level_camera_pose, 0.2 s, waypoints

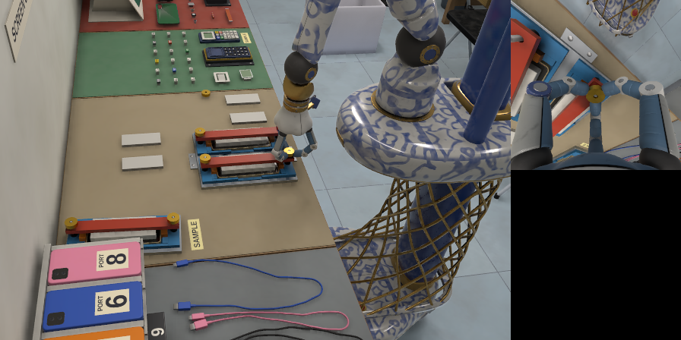R 140 846 1027, 0 100 0, 37 0 -93, 20, tips 0 -19 132, 16 9 132, -15 8 132. Base. Camera 892, 4 66 75, 100 -7 0
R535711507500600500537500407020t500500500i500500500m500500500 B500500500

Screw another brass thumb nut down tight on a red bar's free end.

R535711507500600500487500401006t500507496i491495495m509495494
